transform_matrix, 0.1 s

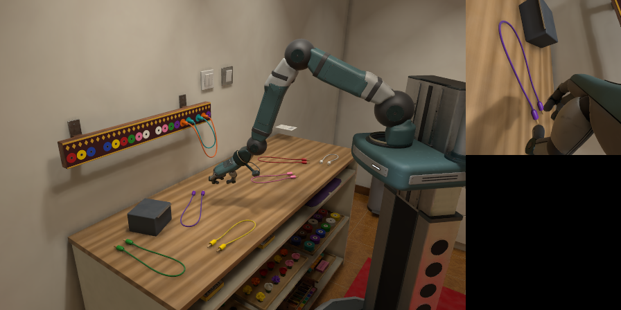R 570 -286 882, 5 -45 -89, 100 2 4, 16, tips 17 25 106, 17 69 107, 6 43 74. Base. Camera 710 968 1506, -13 -92 -37, -99 15 0
matrix: 0.001 0.999 0.045 0.570 0.895 0.019 -0.446 -0.286 -0.446 0.041 -0.894 0.882; gripper: 0.016; thumb: 0.017 0.025 0.106; index: 0.017 0.069 0.107; middle: 0.006 0.043 0.074
base: 0.000 0.000 0.000

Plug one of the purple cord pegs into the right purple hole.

matrix: 0.024 0.999 0.049 0.602 0.898 0.000 -0.440 -0.308 -0.439 0.054 -0.897 0.840; thumb: 0.017 0.025 0.107; index: 0.017 0.068 0.107; middle: 0.006 0.044 0.075
